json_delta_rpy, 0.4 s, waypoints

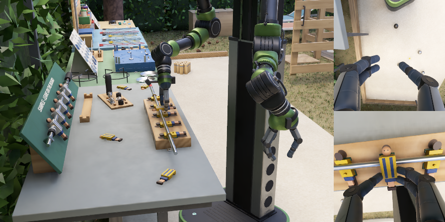R 329 -120 907, 0 0 -100, -51 -86 0, 26, tips 0 -22 145, 12 22 146, -12 21 146. L 382 539 935, 0 0 -100, -87 50 0, 41, tips 0 30 146, 12 -29 147, -12 -29 146. Base. Camera 1357 1241 1514, -57 -75 -35, -79 61 -3

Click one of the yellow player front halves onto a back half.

{"right": {"position": {"x": -0.4, "y": 4.2, "z": -12.4}, "rotation": {"roll": 0.0, "pitch": -0.4, "yaw": -1.3}, "grip": 0.09, "thumb": {"thumb_x": 0.0, "thumb_y": 6.8, "thumb_z": -2.0}, "index": {"index_x": 0.0, "index_y": -6.7, "index_z": -2.0}, "middle": {"middle_x": 0.0, "middle_y": -4.6, "middle_z": -1.1}}, "left": {"position": {"x": 0.1, "y": 0.1, "z": 0.0}, "thumb": {"thumb_x": 0.0, "thumb_y": -0.8, "thumb_z": 0.0}, "index": {"index_x": 0.0, "index_y": -0.2, "index_z": -0.1}, "middle": {"middle_x": 0.0, "middle_y": 0.7, "middle_z": -0.1}}}
